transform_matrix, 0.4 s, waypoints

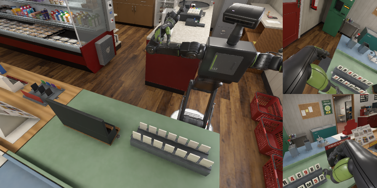R 286 -392 454, 72 36 -59, 61 -74 29, 12, tips 15 27 124, 15 66 125, 6 43 74, -10 40 66, -21 39 60. L 375 144 513, 41 -73 -55, -83 -55 10, 96, tips 15 12 123, 21 -106 124, 4 -106 125, -13 -107 122, -28 -104 102. Base. Camera 1021 -266 787, -66 -24 -71, -34 94 0
right matrix: 0.330 0.606 0.724 0.286 0.565 -0.741 0.362 -0.392 0.756 0.289 -0.587 0.454; gripper: 0.012; thumb: 0.015 0.027 0.124; index: 0.015 0.066 0.125; middle: 0.006 0.043 0.074; ring: -0.010 0.040 0.066; little: -0.021 0.039 0.060
left matrix: 0.372 -0.831 0.413 0.375 -0.413 -0.547 -0.728 0.144 0.831 0.100 -0.547 0.513; gripper: 0.096; thumb: 0.015 0.012 0.123; index: 0.021 -0.106 0.124; middle: 0.004 -0.106 0.125; ring: -0.013 -0.107 0.122; little: -0.028 -0.104 0.102
base: 0.000 0.000 0.000

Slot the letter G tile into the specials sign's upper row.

right matrix: 0.331 0.606 0.724 0.286 0.567 -0.740 0.360 -0.388 0.754 0.291 -0.589 0.455; thumb: 0.015 0.027 0.125; little: -0.021 0.039 0.059
left matrix: 0.372 -0.831 0.413 0.375 -0.410 -0.547 -0.730 0.149 0.832 0.102 -0.545 0.513
base: -0.002 -0.024 0.027
